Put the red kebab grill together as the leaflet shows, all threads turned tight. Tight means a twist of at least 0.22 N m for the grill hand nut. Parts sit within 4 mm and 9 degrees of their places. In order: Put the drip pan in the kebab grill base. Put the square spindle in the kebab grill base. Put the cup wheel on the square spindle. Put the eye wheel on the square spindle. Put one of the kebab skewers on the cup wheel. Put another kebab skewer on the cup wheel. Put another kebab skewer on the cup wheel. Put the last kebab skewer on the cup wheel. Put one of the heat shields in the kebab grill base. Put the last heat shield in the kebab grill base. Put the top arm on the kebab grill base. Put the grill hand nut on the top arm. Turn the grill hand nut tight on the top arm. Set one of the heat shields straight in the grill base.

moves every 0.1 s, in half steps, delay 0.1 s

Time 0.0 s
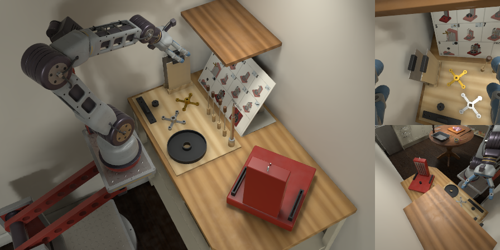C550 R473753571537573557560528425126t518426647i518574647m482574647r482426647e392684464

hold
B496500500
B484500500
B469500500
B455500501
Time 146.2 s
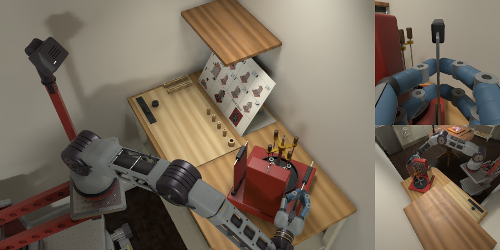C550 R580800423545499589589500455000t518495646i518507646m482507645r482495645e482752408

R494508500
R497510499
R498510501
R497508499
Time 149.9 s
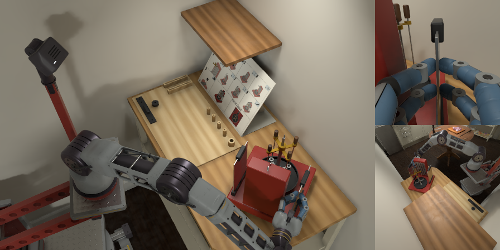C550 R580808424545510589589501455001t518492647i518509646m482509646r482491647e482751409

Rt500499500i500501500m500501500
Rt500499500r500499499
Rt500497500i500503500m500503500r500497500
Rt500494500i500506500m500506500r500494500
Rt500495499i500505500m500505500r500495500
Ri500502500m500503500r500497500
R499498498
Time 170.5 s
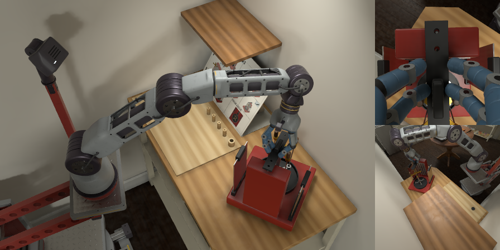C550 R562769450482593467412500548024t518479647i518520646m482517646r482483646e479718465

R493480505
R483488511
R472492515498498501500
R468494517
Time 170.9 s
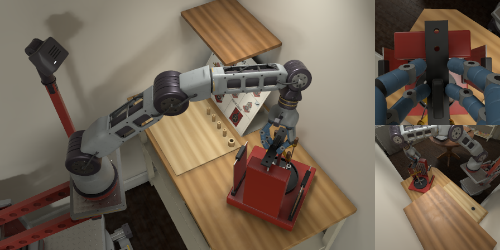C550 R559766451482593467412500548024t518479647i518520646m482517646r482483646e477716465

R472496515
R483496511
hold
hold
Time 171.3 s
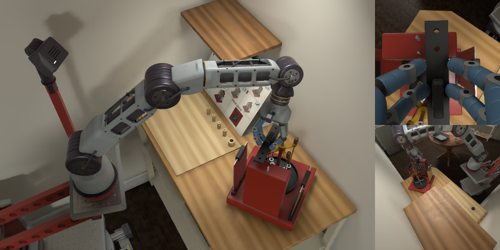C550 R555765454482592466412500547024t518479647i518520646m482517646r482483646e471710467

hold
R502502499
R505502496
R509502494
R510502494
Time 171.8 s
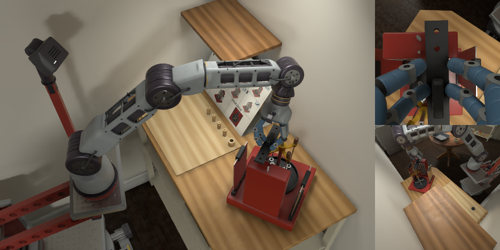C550 R555765453482592466412500547024t518479647i518520646m482517646r482483646e472710467

R510502494502500499500
R510502494
R510502494
R510502494499500498500
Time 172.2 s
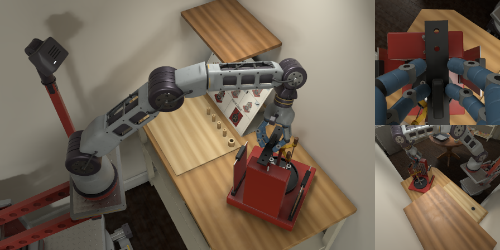C550 R558766452482593467412500547024t518479647i518520646m482517646r482483646e474713466

R510502492
R510502494
R510502494502500499500
R509502494
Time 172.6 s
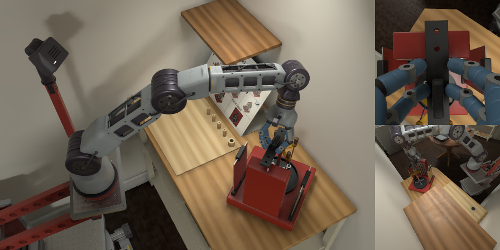C550 R560766451483593467412501547024t518479647i518520646m482517646r482483646e476715465

R510502492
R510502494
R509502494
R504508499
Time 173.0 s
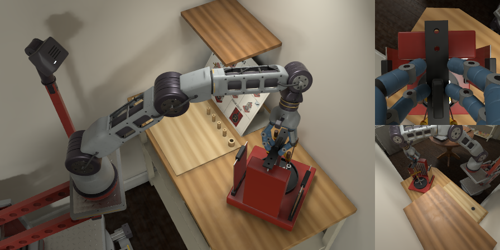C550 R562767449484593468412501547024t518479647i518520646m482517646r482483646e478717464

R502510499
R500510500
R501508502
R500506504502500499500
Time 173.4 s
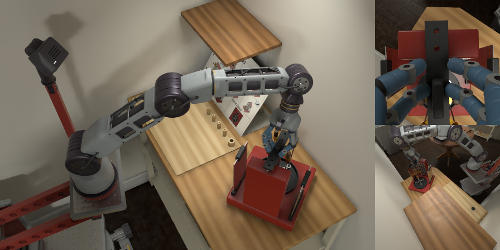C550 R562769449483593467412501547024t518479647i518520646m482517646r482483646e478718464

R499504503503500497500
R499506498507500495500
R499508496509500494500
R499508496509500494500
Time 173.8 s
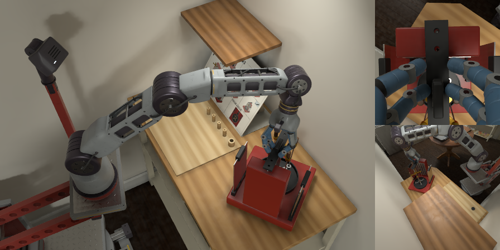C550 R562770450486594471412501547024t518479647i518520646m482517646r482483646e477716464

R497508499507500497500
R499512498504500499500
R500512500
R500510500
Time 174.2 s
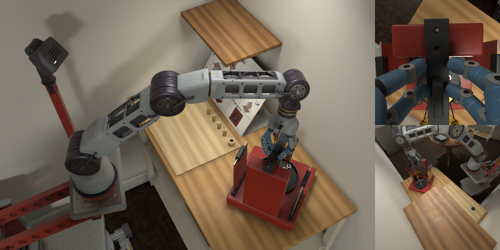C550 R562772449487596474412501547024t518479647i518520646m482517646r482483646e475714462

R500512500
R500510500
R500506500
hold
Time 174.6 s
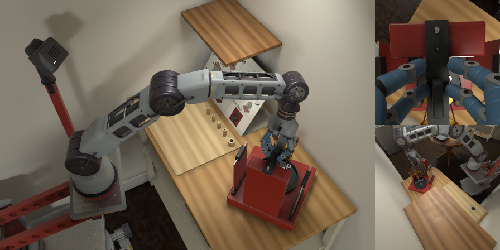C550 R562774449488596474412501547024t518479647i518520646m482517646r482483646e475714462

R500500500
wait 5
Rm500501499r500499499
Rm500510499r500490499
Rm500509499r500491499
Rm500512500r500488500
Rm500508501r500492501
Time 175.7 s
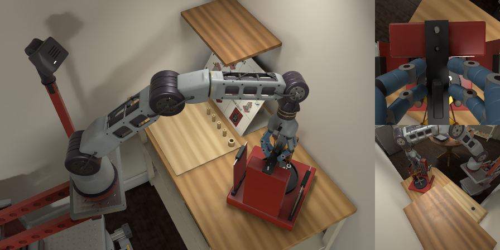C550 R562774449488596474412501547024t518479647i518520646m482525645r482475646e475714463

Rm500504501r500496501
Rm500501501r500499501
hold
Rm500499500r500501500
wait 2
R502480506t500493500i500507500m500497500r500502500
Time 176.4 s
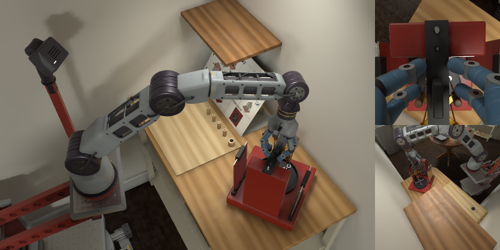C550 R562774449488596474412501547024t518479647i518520646m482530646r482470647e475714463

R504462511t500490500i500511500m500501500r500499500
R502458516t500490500i500511500m500503500r500497500
R495470521500498500500
R482484531503496501500
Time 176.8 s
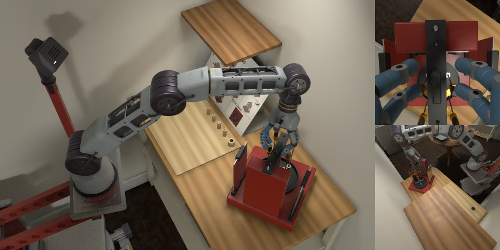C550 R562767452488596474412501547046t518469647i518531647m482531646r482469647e475714464

R467498543503494501500
R449516556504492499500
R435532571504490499500
R427538576506488500500
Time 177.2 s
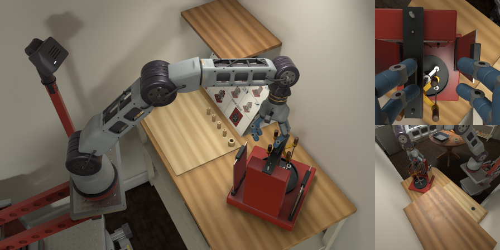C550 R554768462489596476410501543048t518468647i518532646m482532646r482468647e468707467

R427542578506488500500
R425540577506488500500
R426542579506488500500
R426540579506488500500
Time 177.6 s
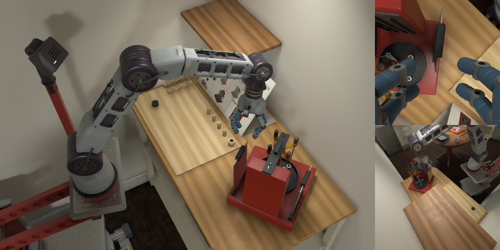C550 R539777478492597478406500534048t518468647i518532646m482532646r482468647e454696472

R426540579506488500500
R426542579506488500500
R426542579506488500500
R427542578504488500500
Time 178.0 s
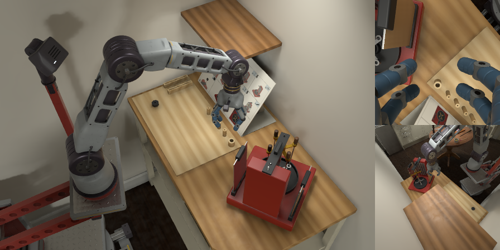C550 R521787497494598482403499525048t518468647i518532646m482532646r482468647e442690477

R427540578506488500500
R427542578507488502500
R425540577507488502500
R427542578506488500500
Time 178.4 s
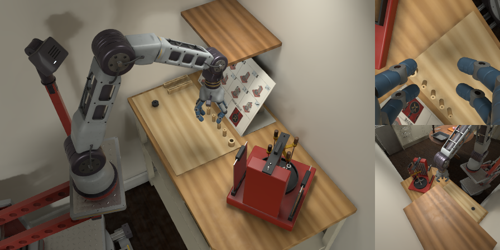C550 R507795511496599485401498517048t518468647i518532646m482532646r482468647e436688481

R426540579506488500500
R427542578506488500500
R427542576506488500500
R427540578506488500500
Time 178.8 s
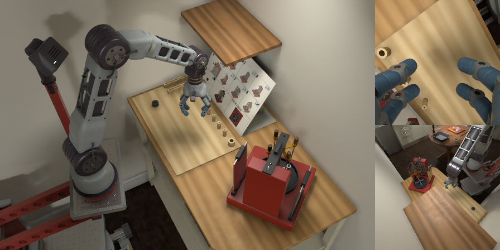C550 R490805529498599488400498507048t518468647i518532646m482532646r482468647e430687488

R426540579506488500500
R427542578506488500500
R427542578506486500500
R427542578507486502500
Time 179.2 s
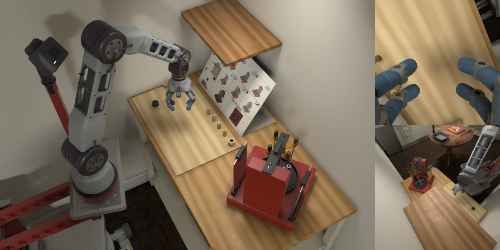C550 R476812544499600491400499499048t518468647i518532646m482532646r482468647e428688494

R426540579507488502500
R427542576506488500500
R427542578506488500500
R427542578506488500500
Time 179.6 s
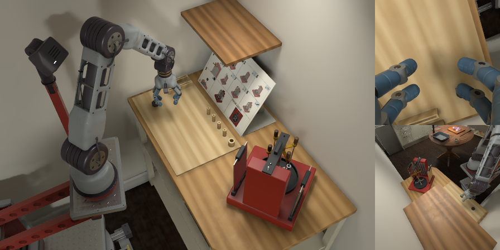C550 R459822562500600496401499488048t518468647i518532646m482532646r482468647e423692507

R429542575506488500500
R439546565506490500500
R455550550504492500500
R475548529
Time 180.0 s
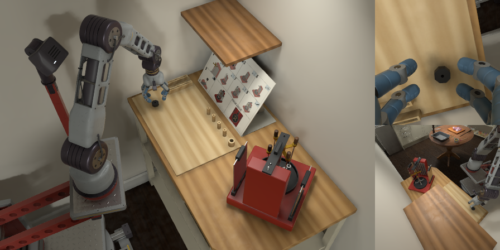C550 R446832576500600499402500481048t518468647i518532646m482532646r482468647e420698518

R486542514503498501500
R497526503
hold
hold
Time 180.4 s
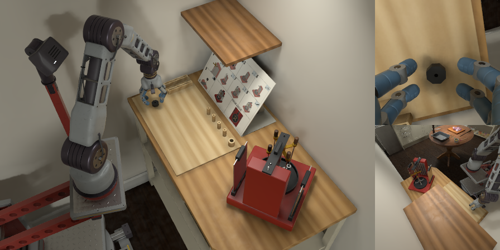C550 R444838577500600500402500480048t518468647i518532646m482532646r482468647e421701522

hold
R502514499500498500500
R504530500
R504542500500498500500
R504542499
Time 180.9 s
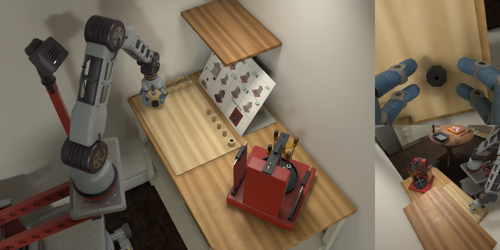C550 R445842577500600500402500479048t518468647i518532646m482532646r482468647e422704525

R502538499
R502530499
R500516500
R500506500
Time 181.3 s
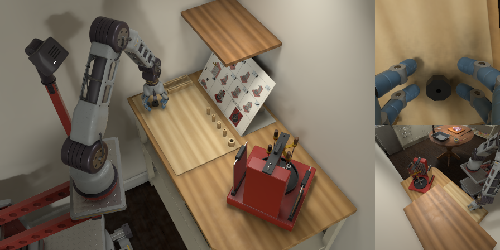C550 R445849577500600500402500479048t518468647i518532646m482532646r482468647e424707528

hold
hold
Rm500490501r500510501
Rr500511501
Rm500489500r500511500
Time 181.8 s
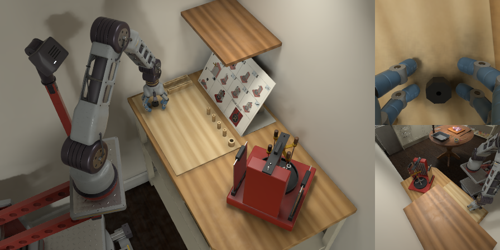C550 R445849577500600500402500479048t518468647i518532646m482530647r482469647e424707528

Rm500488499r500513499
Rm500487499r500513498
Rm500487498r500513498
Rm500486497
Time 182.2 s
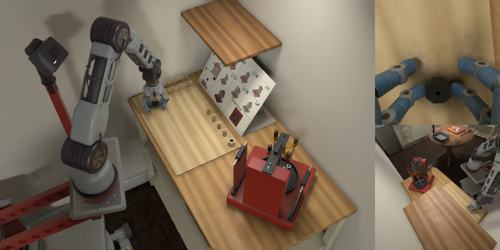C550 R445849577500600500402500479048t518468647i518532646m482523649r482478648e424707528

hold
hold
R500480500
R502460499
R506444493
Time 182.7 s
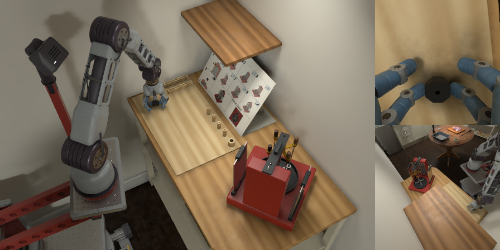C550 R445846577500600500402500479048t518468647i518532646m482522649r482477649e424706528

R513444484500502500500
R528442461500506500500
R542444443500510500500
R554444429500512500500
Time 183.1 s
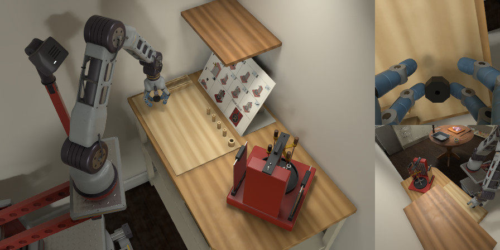C550 R451833570500600500401500483048t518468647i518532646m482522649r482477649e423697515

R556448424498512501500
R558450419498512501500
R559450421500512500500
R558450419500512500500
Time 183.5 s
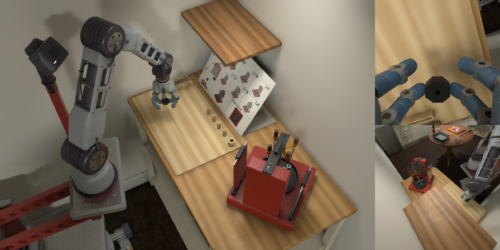C550 R463822554500600501400500491048t518468647i518532646m482522649r482477649e425690501

R559450421499514498500
R559450421497514499500
R559450421497512499500
R559450421500512500500
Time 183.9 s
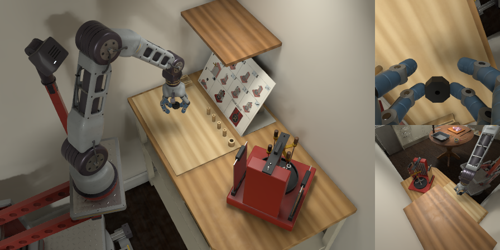C550 R474813539500600500400500500048t518468647i518532646m482522649r482477649e424686491

R559450421500512500500
R561450420498512501500
R560452418497512499500
R560454418499514498500
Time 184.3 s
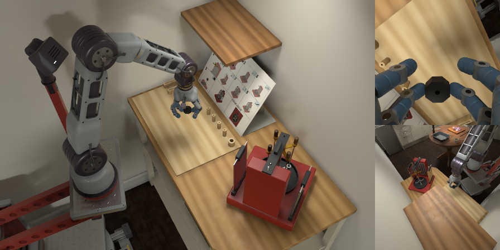C550 R489801520500600501400500510048t518468647i518532646m482522649r482477649e423683479

R560456418500514500500
R563458419498512501500
R562458418497512499500
R562460418497512499500
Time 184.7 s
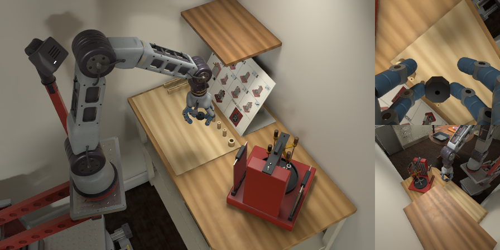C550 R502792503500600500402500519048t518468647i518532646m482522649r482477649e425682472

R562460418500512500500
R562464418500512500500
R561464416499514498500
R563464415497514499500
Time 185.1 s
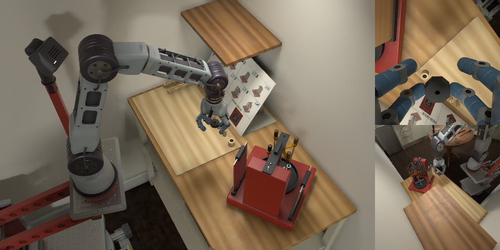C550 R513785488500600501404500527048t518468647i518532646m482522649r482477649e428683469

R563464415498512501500
R564466417500512500500
R563468415500512500500
R565466414499512498500
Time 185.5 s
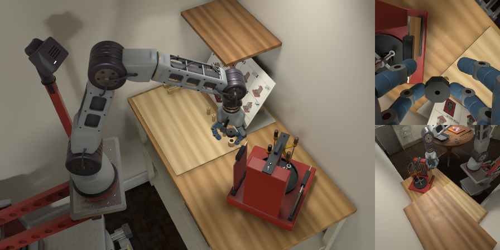C550 R528777468499600501407499537048t518468647i518532646m482522649r482477649e438686463

R565466414497512499500
R563466415497514499500
R564468417500514500500
R564468417500512500500
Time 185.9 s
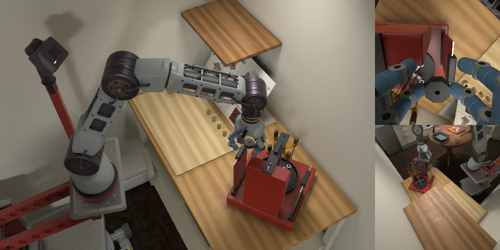C550 R542770450500600500411500545048t518468647i518532646m482522649r482477649e448692456

R561472420500512500500
R547480434499510498500
R535490452499506498500
R521502472
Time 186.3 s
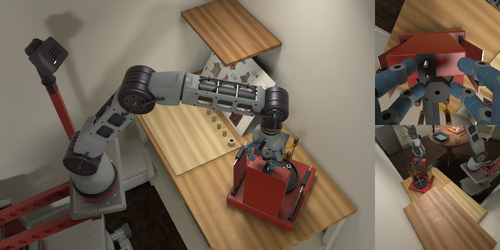C550 R551765437500600501414500551048t518468647i518532646m482522649r482477649e457698451

R511510485500502500500
R504508494
R502504499
hold
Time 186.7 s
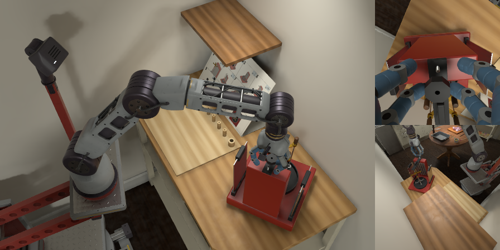C550 R554767434500600501415500552048t518468647i518532646m482522649r482477649e460701449

hold
hold
R497502497
R495504493
R494504490
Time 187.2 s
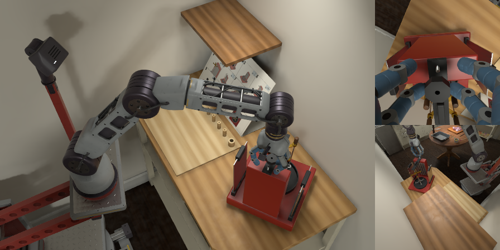C550 R553767434500600501415500552048t518468647i518532646m482522649r482477649e460700449

R494504491
R494504491
R494506491498500501500
R494506491
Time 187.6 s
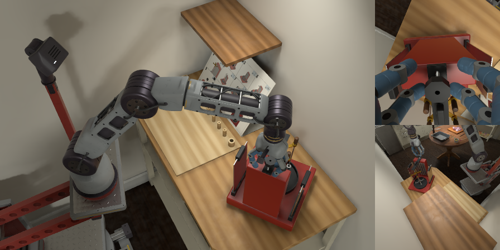C550 R552768432500600500415500552048t518468647i518532646m482522649r482477649e459700448

R499506496
R499506498
R500510500
R500510500
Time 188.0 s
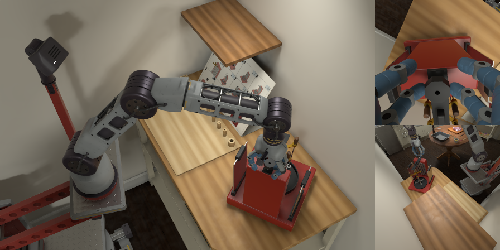C550 R552769431500600500415500552048t518468647i518532646m482522649r482477649e459700448

R500512500
R500512500
R500512500
R500508500
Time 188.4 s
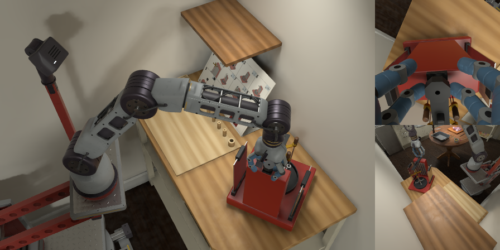C550 R552772431500600500415500552048t518468647i518532646m482522649r482478649e459700448

R500500500
hold
hold
hold
hold
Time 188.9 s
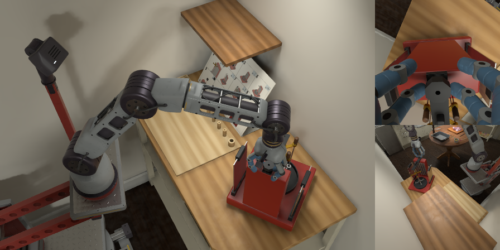C550 R552772431500600500415500552048t518468647i518532646m482522649r482478649e459700448

hold
R497500503500528500500
R494500507500558500500
R494500511500584500500
R492500514500600500500
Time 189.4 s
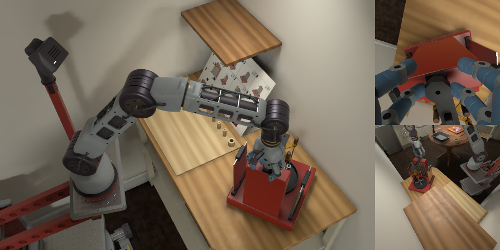C550 R551772432500600500432500573048t518468647i518532646m482522649r482478649e458699449

R494500517500610500500
R498500518498612501500
R503502518498612501500
R505502517500612500500
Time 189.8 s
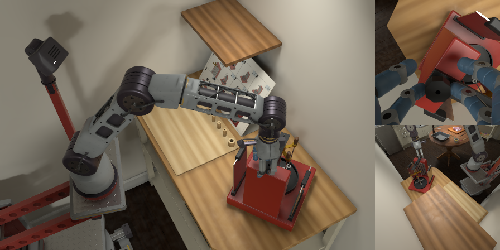C550 R550772436500600499513501599048t518468647i518532646m482522649r482478649e456698451

R508500516500612500500
R512500515500612500500
R515502511500612500500
R518502508500612500500
